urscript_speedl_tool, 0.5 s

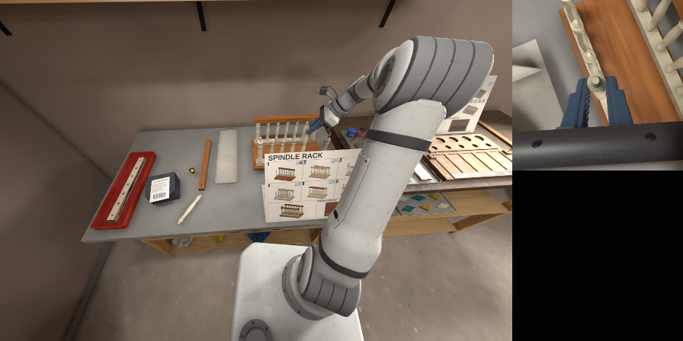R 226 465 586, -54 83 12, 23 1 97, 16. Base. Camera 707, 0 79 62, 100 0 0

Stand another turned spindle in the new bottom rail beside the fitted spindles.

speedl(in_tool([-0.051, 0.009, 0.062, -0.03, 0.07, 0.07]), a=5)
rq_move(255)
set_base([0.000, 0.000, 0.000])
